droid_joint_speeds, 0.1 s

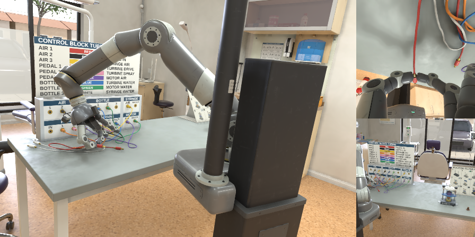R joints -52 42 -5 81 -31 98 60, 421 384 907, -22 -36 -91, 75 -65 7, 5, tips 0 -17 158, 30 123 159, 0 12 160, -30 126 156. Torso joints 691. Base. Camera -573 540 1283, 87 -44 -24, -43 -90 10

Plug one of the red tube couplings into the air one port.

[-0.10, -0.14, 0.20, 0.07, -0.55, -0.18, -1.15, 1.00, 0.000, 0.000, 0.000, 0.000, 0.000, 0.000, 0.000, 0.000, 0.000, 0.000, 0.000, 0.000, 0.000, 0.000, 0.000, 0.00]
